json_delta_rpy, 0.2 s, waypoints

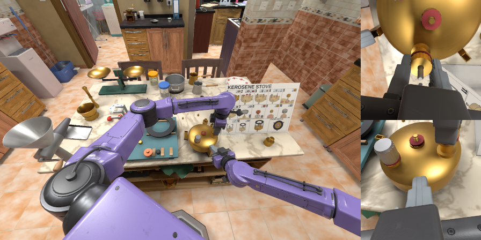R 489 70 94, 55 66 -51, 77 -64 1, 0. L 578 93 130, 1 0 -100, 91 42 1, 31. Base. Head 31 49. Camera 115 39 702, 56 34 -75, 51 -86 0

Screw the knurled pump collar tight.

{"right": {"position": {"x": 0.6, "y": 0.0, "z": -10.0}, "rotation": {"roll": -0.9, "pitch": 0.9, "yaw": -0.1}}, "left": {"position": {"x": 0.9, "y": 0.7, "z": -1.1}, "rotation": {"roll": 0.0, "pitch": 0.0, "yaw": 0.5}, "grip": 0.49}, "head": {"pan": -0.1, "tilt": 0.0}}
